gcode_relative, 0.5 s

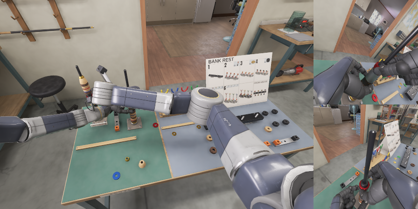R 616 4 191, 48 18 -86, 34 -94 0, 16, tips 13 25 124, 15 68 125, 6 44 63, -10 43 56, -22 42 51. L 619 10 127, -15 -92 -37, -99 16 0, 14, tips 16 -26 124, 16 -65 126, 6 -45 63, -10 -43 56, -22 -42 50. Base. Head -12 45. Camera 114 -16 645, 69 -15 -71, -21 -98 0

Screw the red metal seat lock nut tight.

T1 G91 G1 X1.4 Y-0.9 Z-0.4 A-0.2 B0.3 C41.5 S17.9
T1 M100 (thumb) -0.1 -1.0 0.1
T2 G91 G1 X0.0 Y-0.1 Z0.0 A0.0 B0.0 C0.0 S0.2
